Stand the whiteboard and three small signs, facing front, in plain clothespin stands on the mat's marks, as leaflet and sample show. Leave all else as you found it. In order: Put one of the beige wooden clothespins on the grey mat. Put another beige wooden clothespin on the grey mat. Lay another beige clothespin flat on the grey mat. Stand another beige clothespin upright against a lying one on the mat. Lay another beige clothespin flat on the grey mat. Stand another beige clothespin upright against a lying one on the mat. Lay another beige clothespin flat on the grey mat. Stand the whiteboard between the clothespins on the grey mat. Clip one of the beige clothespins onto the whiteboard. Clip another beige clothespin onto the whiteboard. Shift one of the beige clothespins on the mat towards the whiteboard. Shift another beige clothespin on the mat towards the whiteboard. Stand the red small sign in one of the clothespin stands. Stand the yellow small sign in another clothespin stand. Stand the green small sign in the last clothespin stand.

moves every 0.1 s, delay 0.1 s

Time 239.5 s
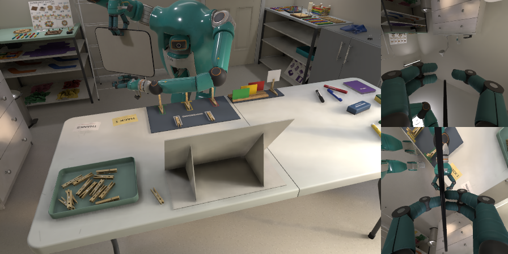C535 R421573543500600500462500408001t500489629i512507630m488507631e379535602 L401633554408500538462493408024t500521630i512480630m488480630e528620528

hold
hold
hold
hold
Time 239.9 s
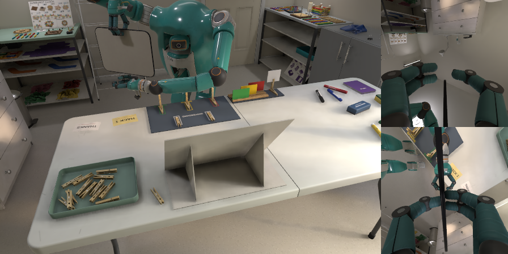C535 R421573543500600500462500408001t500489629i512507630m488507631e379535602 L401633554408500538462493408024t500521630i512480630m488480630e528620528

L514503494
L529505488
L543505482
L551504479500500500500
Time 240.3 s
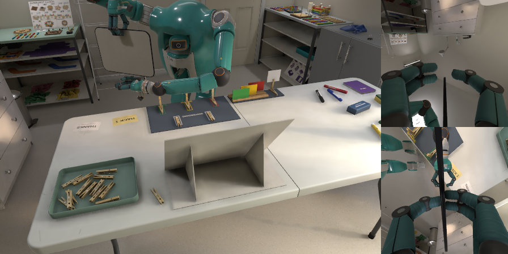C535 R421573543500600500462500408001t500489629i512507630m488507631e379535602 L409634550408500538462493408024t500521630i512480630m488480630e540620527

L554503478
L555502478
L554502478
L554502477
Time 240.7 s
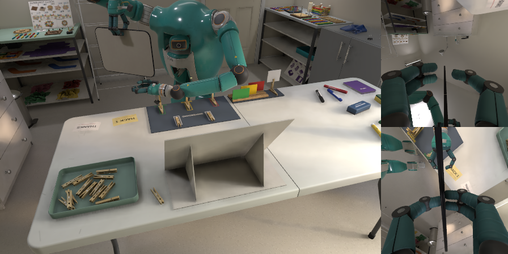C535 R421573543500600500462500408001t500489629i512507630m488507631e379535602 L433636540407500538463493408024t500521630i512480630m488480630e562616527

L555502477e543484506
L554502477499500500500
L553502476493501496500
L552503475486502491500
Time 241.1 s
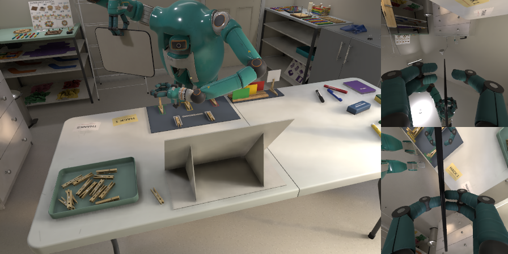C535 R421573543500600500462500408001t500489629i512507630m488507631e379535602 L457637530407502537463492408024t500521630i512480630m488480630e580607530

L549507471481502486500
L545513467479503483500
L542516464478504480500
L541517463478505477500
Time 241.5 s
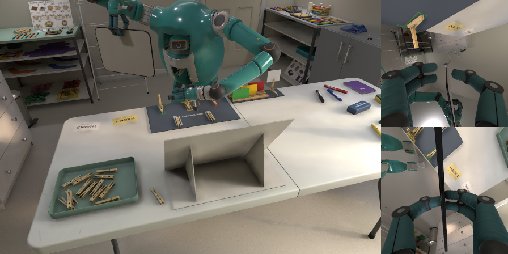C535 R421573543500600500462500408001t500489629i512507630m488507631e379535602 L478641517413533536455475414024t500521630i512480630m488480630e589588530

L540516463478507475500
L540517463477508473500
L539518464478509472500
L538518464480510472500e487479492
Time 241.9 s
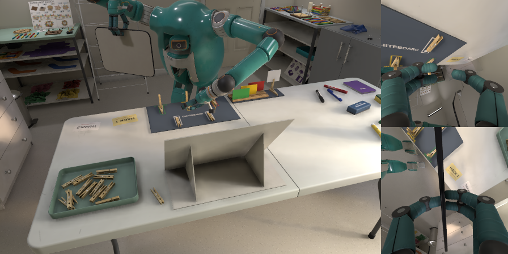C535 R421573543500600500462500408001t500489629i512507630m488507631e379535602 L497650501436573526436469430024t500521630i512480630m488480630e587576528

L539518464481511472500
L538518464483512474500
L538520465485512476500
L538520466487513478500
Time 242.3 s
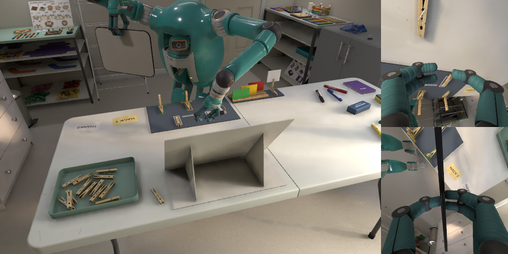C535 R421573543500600500462500408001t500489629i512507630m488507631e379535602 L513657487469594513418480447024t500521630i512480630m488480630e582572525

L533521470490512481500
L526522475493510485500
L516521485496506492500
L507518494499503497500
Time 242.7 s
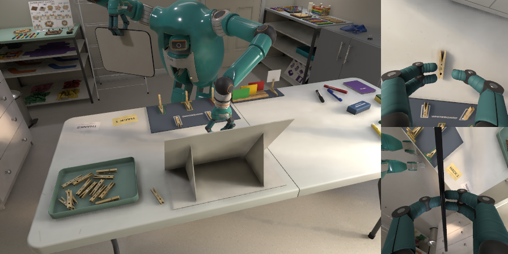C535 R421573543500600500462500408001t500489629i512507630m488507631e379535602 L530667473499600500407499464024t500521630i512480630m488480630e575576521

L502511499
L500504500
hold
hold
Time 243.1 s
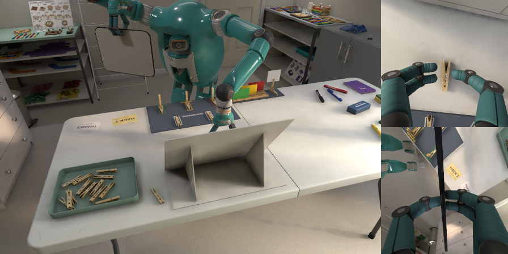C535 R421573543500600500462500408001t500489629i512507630m488507631e379535602 L531671472500600500406500466024t500521630i512480630m488480630e575577521

hold
L500501500
L499503499
L498504499
L498504498
L499504498
